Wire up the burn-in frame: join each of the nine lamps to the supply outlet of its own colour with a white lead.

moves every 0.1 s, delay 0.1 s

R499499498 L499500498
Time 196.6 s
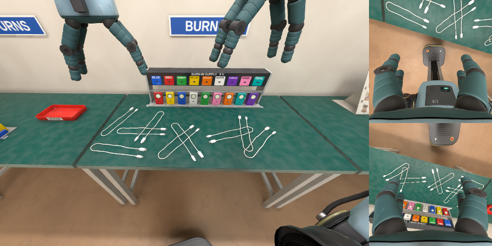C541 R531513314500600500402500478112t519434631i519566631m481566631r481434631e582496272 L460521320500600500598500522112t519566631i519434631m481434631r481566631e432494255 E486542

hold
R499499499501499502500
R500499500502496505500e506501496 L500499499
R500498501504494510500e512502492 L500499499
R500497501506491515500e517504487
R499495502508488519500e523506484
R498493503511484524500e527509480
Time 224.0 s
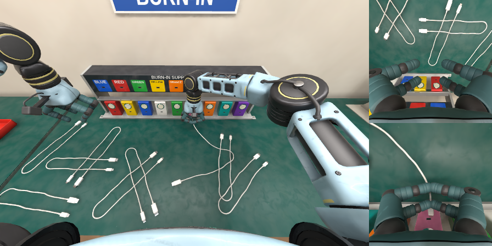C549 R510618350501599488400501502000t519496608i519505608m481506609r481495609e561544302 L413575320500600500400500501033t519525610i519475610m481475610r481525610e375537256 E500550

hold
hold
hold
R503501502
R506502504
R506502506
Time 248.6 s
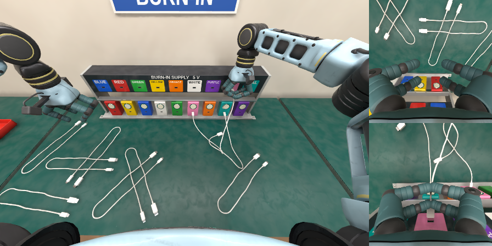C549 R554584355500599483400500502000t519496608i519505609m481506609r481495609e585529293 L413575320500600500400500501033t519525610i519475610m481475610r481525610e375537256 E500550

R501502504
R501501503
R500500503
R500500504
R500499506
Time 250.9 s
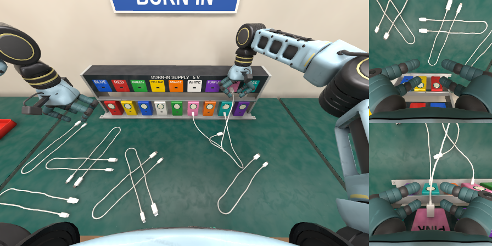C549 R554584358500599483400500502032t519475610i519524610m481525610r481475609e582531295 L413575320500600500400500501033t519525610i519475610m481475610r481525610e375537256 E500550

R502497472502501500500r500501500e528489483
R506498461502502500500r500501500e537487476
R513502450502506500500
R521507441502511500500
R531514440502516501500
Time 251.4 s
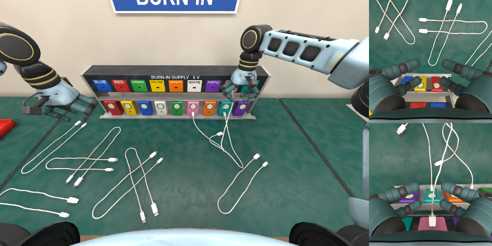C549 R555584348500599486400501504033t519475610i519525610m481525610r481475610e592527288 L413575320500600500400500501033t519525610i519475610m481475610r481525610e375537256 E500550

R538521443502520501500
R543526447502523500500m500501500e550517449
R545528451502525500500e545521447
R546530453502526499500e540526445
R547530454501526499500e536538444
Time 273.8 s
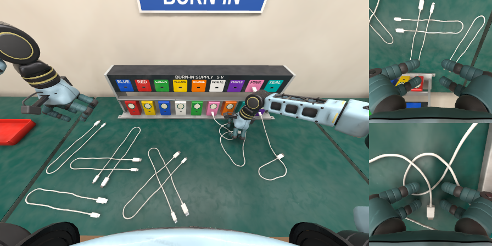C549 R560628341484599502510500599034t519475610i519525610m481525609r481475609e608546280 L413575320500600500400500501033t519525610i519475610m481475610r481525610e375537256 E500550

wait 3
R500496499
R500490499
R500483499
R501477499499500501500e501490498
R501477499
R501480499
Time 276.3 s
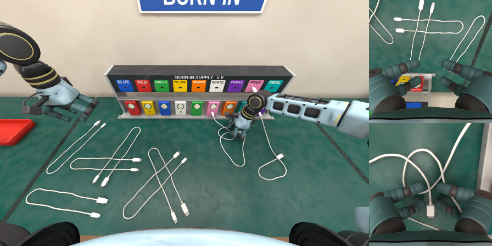C549 R561629341482598503513500599013t519485607i519514606m481513606r481487606e609547279 L413575320500600500400500501033t519525610i519475610m481475610r481525610e375537256 E500550

Rt500498502i500503504m500504503r500496503
Ri500504504
Ri500505505
Ri500504503
hold
Rt500505500i500495500m500496501r500503501
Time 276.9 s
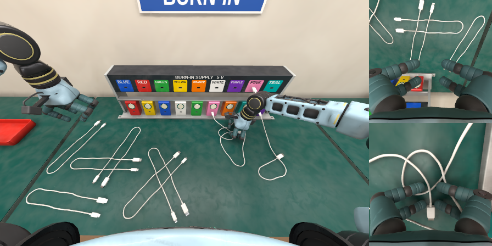C549 R561629342482598503513499599018t519483609i519518610m481515608r481485608e609547279 L413575320500600500400500501033t519525610i519475610m481475610r481525610e375537256 E500550

R501500499r500504501
Rt500505500i500494499m500496501
R501500499t500505500i500494499m500496500r500504500
Rt500505500i500495499m500495500r500504500
Rt500505500i500495500r500504501
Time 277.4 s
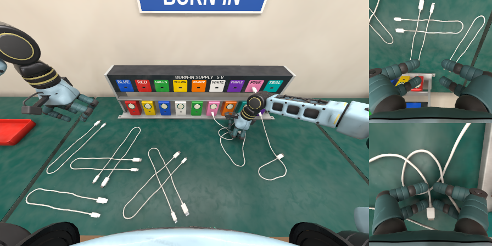C549 R561629342482598503512499599004t519490609i519511609m481511609r481489608e609547279 L413575320500600500400500501033t519525610i519475610m481475610r481525610e375537256 E500550

Rt500505500i500495500m500496500r500504500
Rt500505500i500495501r500502501
Rt500505500i500495500m500501500r500499500
Rt500505499i500494499m500501500
R500500499i500493499
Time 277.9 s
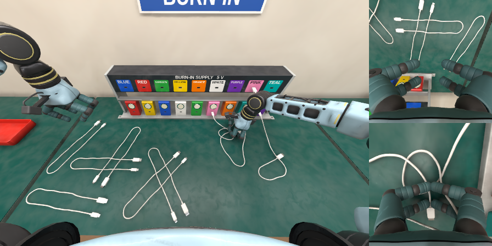C549 R561629342482598503513499599000t519495611i519507611m481508609r481491609e609547279 L413575320500600500400500501033t519525610i519475610m481475610r481525610e375537256 E500550

R500497499t500502498i500497498m500499500r500501500
R501492499t500505495i500494494m500495497r500505497
R500486499
R500481499t500505496
R500479499e501490498
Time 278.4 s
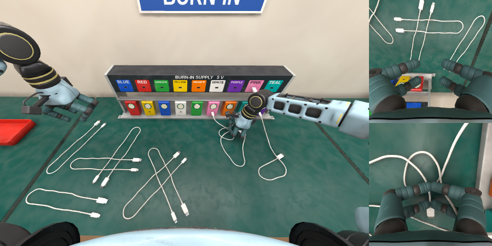C549 R561627341482598503513500599000t519496610i519507610m481507609r481492608e609547279 L413575320500600500400500501033t519525610i519475610m481475610r481525610e375537256 E500550

R500481499
R500486499
hold
hold
hold
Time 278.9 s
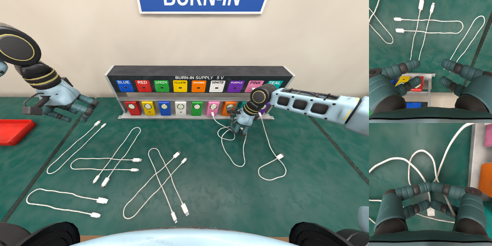C549 R561621341482598503513499599000t519496610i519507610m481507609r481492608e610544278 L413575320500600500400500501033t519525610i519475610m481475610r481525610e375537256 E500550

hold
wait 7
R500507499
R500515499
R501520499
R501519499
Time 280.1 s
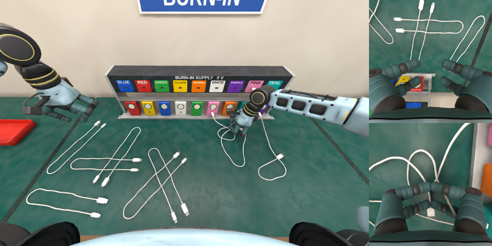C549 R561625341482598503512500599000t519496610i519507610m481507608r481492608e609545278 L413575320500600500400500501033t519525610i519475610m481475610r481525610e375537256 E500550

R500515500
R500511499
R500507499
hold
hold
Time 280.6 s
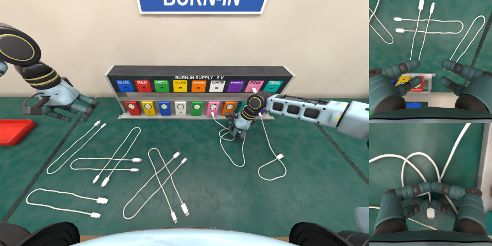C549 R561629341482598503512500599000t519496610i519507610m481507608r481492608e609547279 L413575320500600500400500501033t519525610i519475610m481475610r481525610e375537256 E500550

Rm500497498
hold
Rr500503498
Rt500504497i500494496
Rt500498499i500499498m500502500r500498500
Rt500487500i500510500m500511501r500490501
Rt500480500i500517500m500517501r500484501
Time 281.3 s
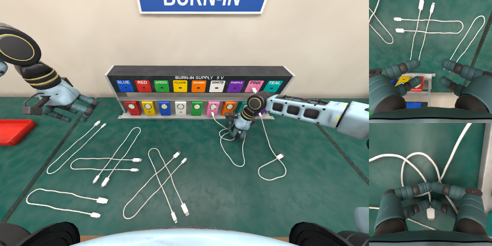C549 R561629341482598503512499599000t519494610i519508610m481508609r481491608e609547279 L413575320500600500400500501033t519525610i519475610m481475610r481525610e375537256 E500550

Rt500483500i500518500m500515501r500485501
Ri500514499m500511500r500489500
Ri500506499m500508500r500492500
Ri500501500
Rm500504500
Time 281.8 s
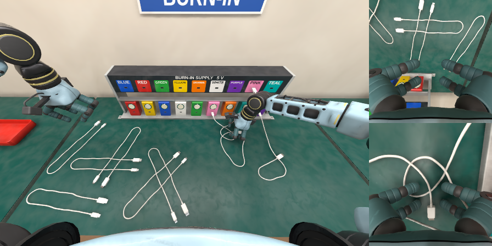C549 R561629341482598503512500599033t519475610i519525609m481525609r481475609e609547279 L413575320500600500400500501033t519525610i519475610m481475610r481525610e375537256 E500550

Rr500496501
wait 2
R500499499m500502501
R500493499m500501500
R500486499m500500501
R500479499500500501500r500499500
R500476499r500500499
R500477499r500501500
R500482500
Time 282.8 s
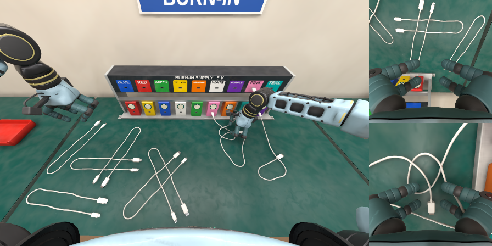C549 R561623341481598503512500599033t519475610i519525609m481525610r481475609e610545278 L413575320500600500400500501033t519525610i519475610m481475610r481525610e375537256 E500550

R501488500m500500499
R500493500
R500496499
hold
hold
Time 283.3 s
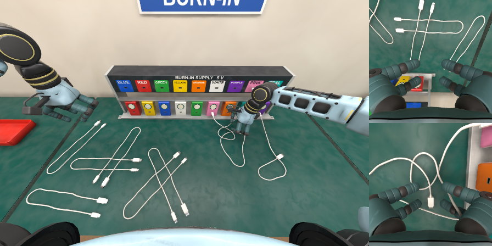C549 R561619342481598503512500599033t519475610i519525609m481525609r481475610e610544277 L413575320500600500400500501033t519525610i519475610m481475610r481525610e375537256 E500550

hold
R501508499500499499500t500505500i500494500m500494500r500505500
R502517499500498498500t500511500i500488500m500488500r500511500e495503506
R502523498499498498500t500511500m500488500r500511500e494503507
R501523499499499498500t500505497i500493496m500493496r500508496
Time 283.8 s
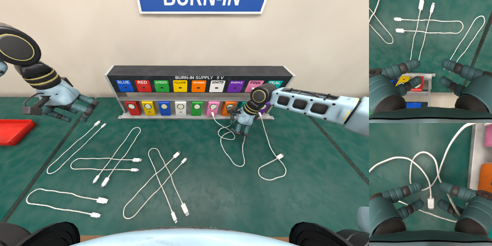C549 R561623341482598502511500599016t519484610i519516610m481516609r481483610e609545278 L413575320500600500400500501033t519525610i519475610m481475610r481525610e375537256 E500550

R501519499t500503499i500496499m500496499r500504499
R500515499t500505496i500492495m500493495r500507495
R500511499t500502501i500499502m500499502r500501502
R500508499t500503498i500495498m500495498r500505497
Rt500499502i500503503m500502503r500498502
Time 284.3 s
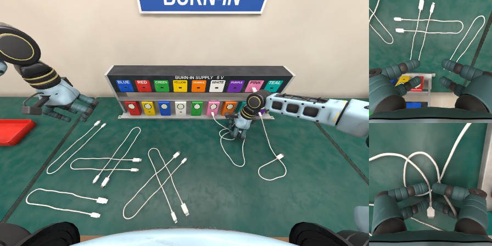C549 R561629341483599501511501599005t519489608i519510607m481510607r481489607e608546280 L413575320500600500400500501033t519525610i519475610m481475610r481525610e375537256 E500550

Rm500502502
Ri500505503
Rt500499501i500504503
Rm500502501r500499501
hold
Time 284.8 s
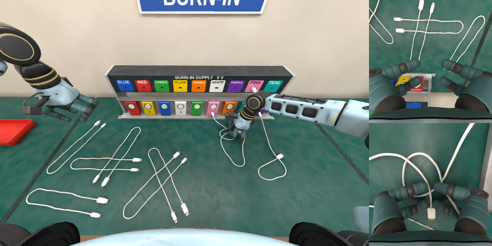C549 R562630341483599501511501599010t519488609i519514610m481511608r481489608e608547280 L413575320500600500400500501033t519525610i519475610m481475610r481525610e375537256 E500550

Rt500505500i500495500m500497501r500504501
R501501499m500496501
Rt500505500i500494499r500504501
R501501499t500505500i500494500m500496501r500505501
Rt500505500i500495500m500501500r500500501
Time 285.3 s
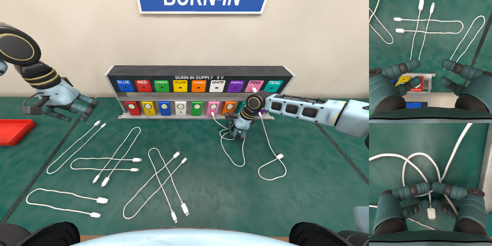C549 R562629342484599501511501599000t519493609i519508609m481508609r481492609e608547280 L413575320500600500400500501033t519525610i519475610m481475610r481525610e375537256 E500550

Rt500505500i500495500m500501500r500499500
Rt500505499i500494499
Ri500493498
Rt500504496i500494495m500496498r500504498
R501501499t500505496i500493494
hold
Rr500504498
hold
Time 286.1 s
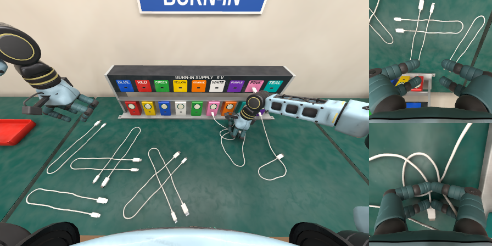C549 R562629342483599501511501599000t519496611i519507611m481508608r481493608e608547280 L413575320500600500400500501033t519525610i519475610m481475610r481525610e375537256 E500550

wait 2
R501497499
R501493499
R501487499
R500482499
R500479499
R500481499
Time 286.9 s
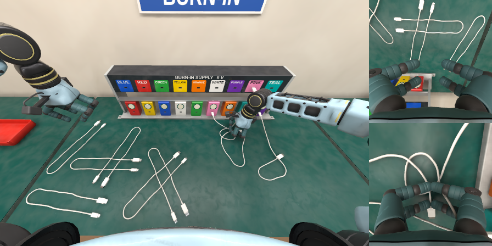C549 R562626341483599501511501599000t519496611i519507611m481508609r481493609e609545279 L413575320500600500400500501033t519525610i519475610m481475610r481525610e375537256 E500550

R500486499
hold
hold
hold
hold
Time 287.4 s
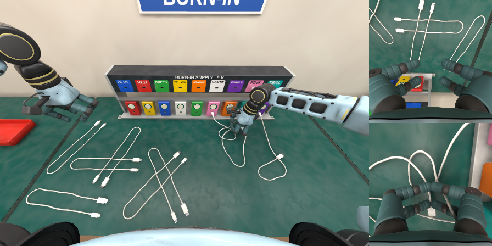C549 R562622341483599501511501599000t519496611i519507611m481508609r481493609e609544278 L413575320500600500400500501033t519525610i519475610m481475610r481525610e375537256 E500550

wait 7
R500507499
R500514499
R500518499
R500518499
R501514499
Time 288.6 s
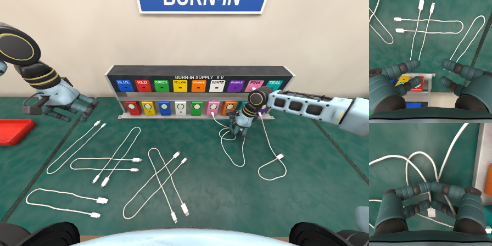C549 R562626341483599501511501599000t519496611i519507611m481508609r481493609e609546279 L413575320500600500400500501033t519525610i519475610m481475610r481525610e375537256 E500550

R501511499
R501506499501500500500
hold
hold
hold
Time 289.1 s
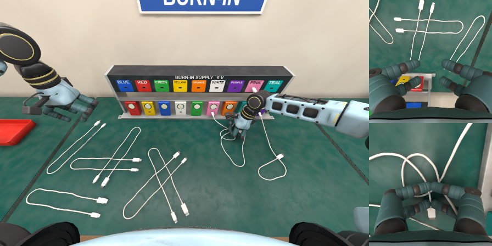C549 R562629341483599502511500599000t519496611i519507611m481508609r481493609e609547279 L413575320500600500400500501033t519525610i519475610m481475610r481525610e375537256 E500550

R500500499
hold
Rt500502497i500496496m500498498r500502498
Rt500493499i500505498m500506500r500494500
Rt500486499i500514499m500514501r500485501
Rt500484500i500517500m500516501r500483501
Rt500485500i500515500
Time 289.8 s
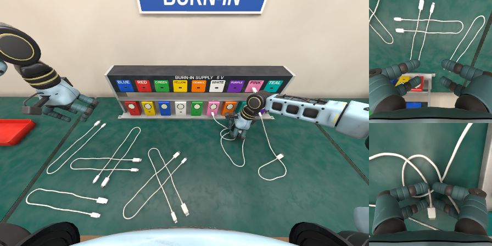C549 R562629341483599502511500599017t519484610i519517610m481518609r481482609e609547279 L413575320500600500400500501033t519525610i519475610m481475610r481525610e375537256 E500550

Rt500491500
Ri500504500m500504500
Ri500501500m500502500
Rm500501500
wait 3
R500496499
R500490499
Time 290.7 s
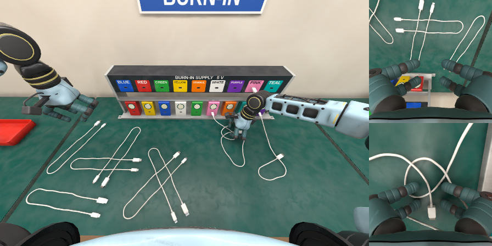C549 R562629341483599502511500599034t519475610i519525609m481525609r481475609e609547279 L413575320500600500400500501033t519525610i519475610m481475610r481525610e375537256 E500550

R500482499e501491498
R500477499
R500476499
R500480499
R501485499
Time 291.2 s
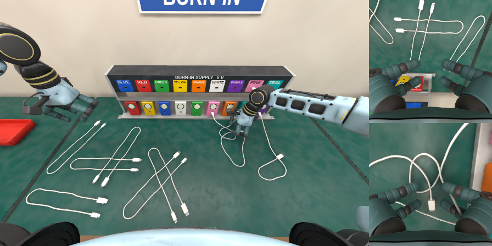C549 R562622341483599502511500599034t519475610i519525609m481525609r481475609e609544278 L413575320500600500400500501033t519525610i519475610m481475610r481525610e375537256 E500550

R501490500
hold
R500497499
hold
hold
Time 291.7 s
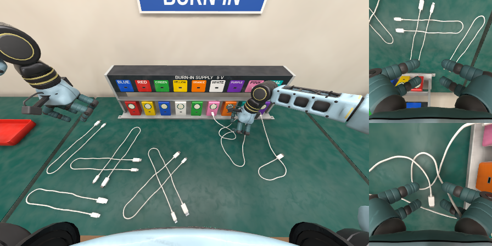C549 R562619341483599502511500599034t519475610i519525609m481525609r481475609e610543278 L413575320500600500400500501033t519525610i519475610m481475610r481525610e375537256 E500550

hold
R501509499500497499500t500511500i500488500m500488500r500512500
R501518499500495497500
R501523499500495496500i500491500m500491500r500509500
R501523500500497496500t500505496i500492495m500492495r500508495
R501520499500498497500t500503500i500497500m500497500r500503500
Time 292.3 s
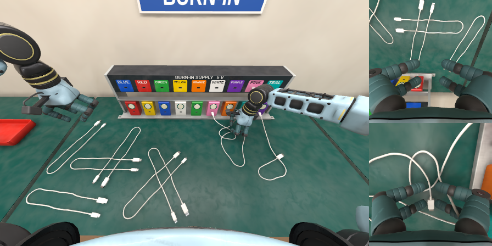C549 R562624341486599501507500600013t519485610i519514609m481515609r481485609e609544279 L413575320500600500400500501033t519525610i519475610m481475610r481525610e375537256 E500550

R500516499t500505497i500493496m500493496r500507496
R500511499t500499501i500501501m500501501r500499501
R500508499t500499501i500502502m500501502
Rr500497502
Rt500500501
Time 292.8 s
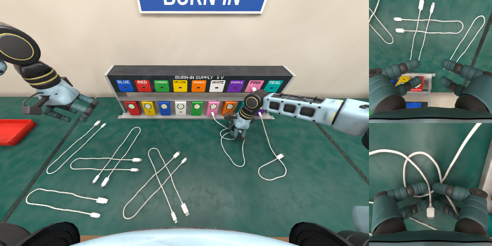C549 R562630342488599500505500600008t519487609i519512608m481512609r481488608e607547281 L413575320500600500400500501033t519525610i519475610m481475610r481525610e375537256 E500550

Ri500502502
hold
Rm500501501
hold
Rt500505500i500495500m500496501r500504501
hold
R501501498t500505500i500495500m500495501r500505501
Rt500505500i500495500m500495500r500505500
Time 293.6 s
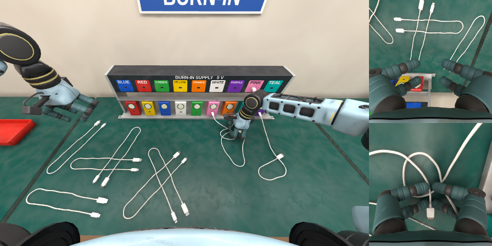C549 R562629342488599501505500600002t519492609i519509609m481509609r481490609e607547281 L413575320500600500400500501033t519525610i519475610m481475610r481525610e375537256 E500550

Rt500505500i500495500m500499500r500501500
R501502499t500505500i500495500
Rt500506499i500494499m500500499r500499499
hold
Rt500504496i500494495m500495497r500505497
Rt500504495i500493494
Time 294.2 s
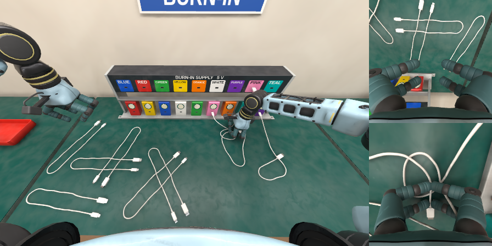C549 R562630342488599501505500600000t519496611i519507612m481508609r481491609e607547281 L413575320500600500400500501033t519525610i519475610m481475610r481525610e375537256 E500550

hold
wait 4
R501498499
R501494499
R500487499e501492498
R500481499
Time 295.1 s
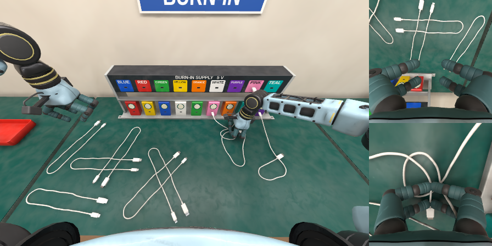C549 R562629341488599501505500600000t519496610i519507610m481507609r481492609e607547281 L413575320500600500400500501033t519525610i519475610m481475610r481525610e375537256 E500550

R500479499
R500481498
R500486499
hold
hold
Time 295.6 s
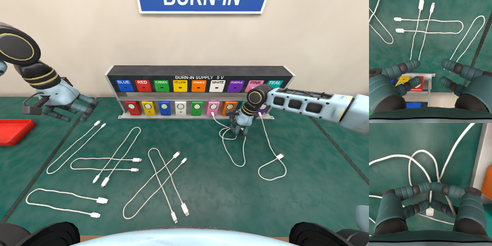C549 R562622341488599501505500600000t519496610i519507610m481507609r481492609e608544279 L413575320500600500400500501033t519525610i519475610m481475610r481525610e375537256 E500550

hold
hold
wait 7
R500506499
R500513499
R500517499
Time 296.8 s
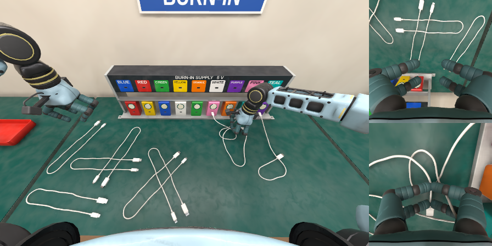C549 R562622341488599501505500600000t519496610i519507610m481507609r481492609e608544280 L413575320500600500400500501033t519525610i519475610m481475610r481525610e375537256 E500550

R500517499
R500514499
R500510499
hold
R501503499
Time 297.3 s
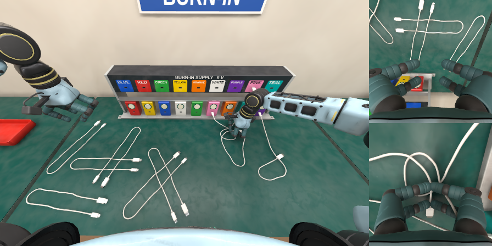C549 R562628341488599500505500600000t519496610i519507610m481507609r481492609e607546281 L413575320500600500400500501033t519525610i519475610m481475610r481525610e375537256 E500550

hold
hold
hold
Rt500504497i500494496r500504498
Rt500498499i500500498m500501499r500499499
Rt500488500i500510499m500511501r500490501
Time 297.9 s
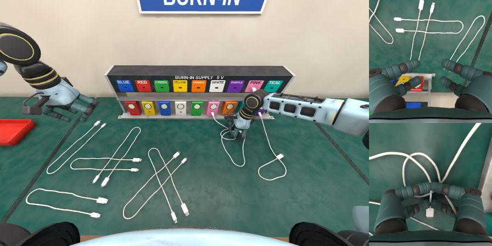C549 R562629341488599501505500600000t519495610i519507610m481507609r481492609e607546281 L413575320500600500400500501033t519525610i519475610m481475610r481525610e375537256 E500550

Rt500485500i500517500m500517501r500484501
Rt500483500i500518500r500485501
Ri500512500m500510500
R500499499i500505500
hold
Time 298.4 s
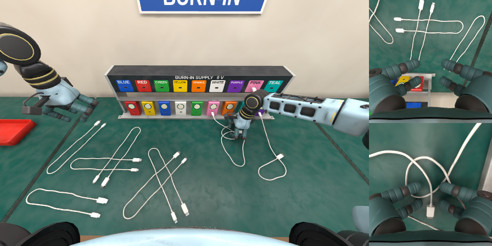C549 R562629341488599501505500600032t519476610i519524610m481524610r481476610e607546281 L413575320500600500400500501033t519525610i519475610m481475610r481525610e375537256 E500550

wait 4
R500499499
R500493499
R500486499
R501479499
R501476499e503489495
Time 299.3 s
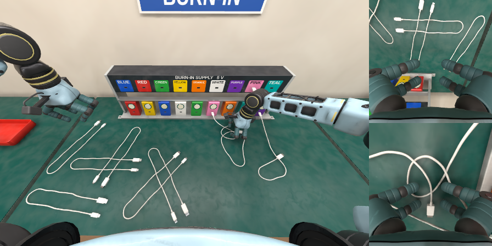C549 R562627341488599501505500600033t519475610i519525610m481525610r481475610e608545280 L413575320500600500400500501033t519525610i519475610m481475610r481525610e375537256 E500550

R500478499
R500482499
R500488499
R500493499
hold
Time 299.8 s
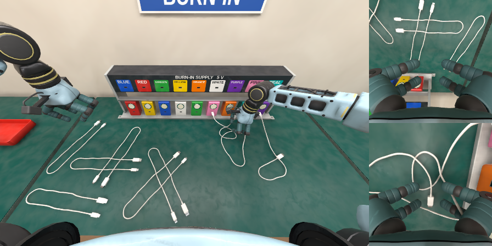C549 R562619341488599501505500600033t519475610i519525610m481525610r481475610e608542279 L413575320500600500400500501033t519525610i519475610m481475610r481525610e375537256 E500550

hold
hold
hold
R502508500501503501500t500511499i500489499m500489499r500511499
R503516501501506502500
R504522500501507502500i500489499m500489499r500511499
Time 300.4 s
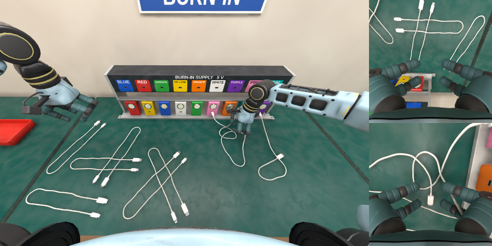C549 R562620342488599501507500600024t519480609i519520609m481521609r481479610e609543279 L413575320500600500400500501033t519525610i519475610m481475610r481525610e375537256 E500550

R503522500500505502500t500504497i500493496m500493496r500507496
R502519500t500502500i500497500m500497500r500503500
R500516499500501501500t500504498i500494496m500494496r500506496
R500511499t500501502i500500502m500500502r500500502
R500508499t500503499i500495498m500495498r500505498
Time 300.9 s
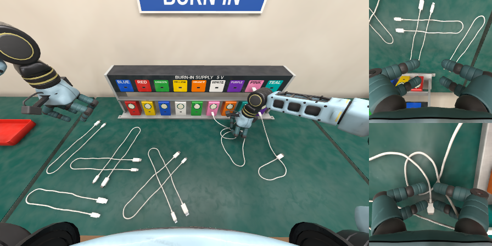C549 R563628342486599502512500599006t519488607i519510607m481511607r481489607e608546280 L413575320500600500400500501033t519525610i519475610m481475610r481525610e375537256 E500550

Rt500499502i500503503m500502503r500498503
Rt500499501r500498502
Ri500505503m500504503
Rr500497501
Ri500503502m500501501r500499501
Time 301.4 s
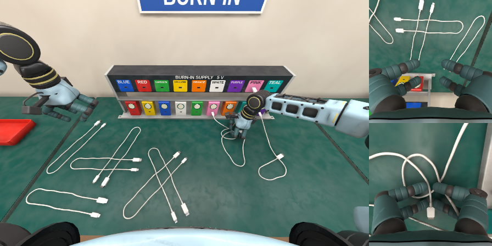C549 R563629342486599502512500599008t519488609i519512609m481512609r481489609e608547280 L413575320500600500400500501033t519525610i519475610m481475610r481525610e375537256 E500550

Rm500501501
Ri500501501r500499501
hold
hold
Rt500503500i500496500m500497500r500503500
